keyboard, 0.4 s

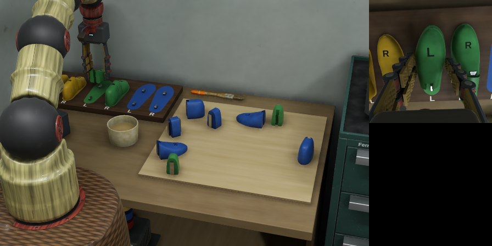R -315 959 1864, 0 100 -1, 96 0 -29, 51. Base. Camera 1822, -1 53 85, 100 2 0

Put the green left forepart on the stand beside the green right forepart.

> a1 f9 x9
